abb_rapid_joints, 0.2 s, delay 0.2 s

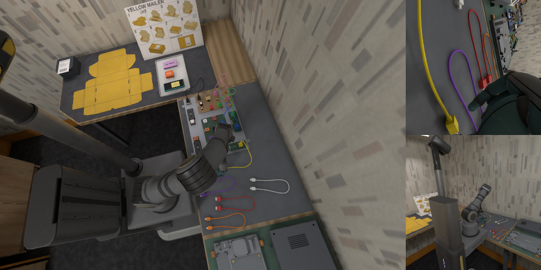R joints 13 45 47 115 132 -88 -40, 313 62 35, -47 -4 -88, 7 -100 0, 22, tips 13 15 104, 13 63 105, 5 37 62. Torso joints 531. Base. Camera 312 -133 903, -2 41 -91, 97 -22 -12
MoveAbsJ [13.2,44.9,47.0,114.6,132.3,-88.2,-40.2], vmax, fine, tool0;
g_MoveTo 22.3;
Set_thumb [12.8,15.0,104.4];
Set_index [12.9,63.4,105.3];
Set_middle [5.4,36.6,62.1];
Set_torso [530.6];
Set_base [0.0,0.0,0.0];

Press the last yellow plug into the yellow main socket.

MoveAbsJ [11.7,48.2,44.9,114.3,130.3,-86.1,-38.2], vmax, fine, tool0;
g_MoveTo 13.6;
Set_thumb [12.8,20.4,104.4];
Set_index [13.0,56.0,105.3];
Set_middle [5.4,36.6,62.5];
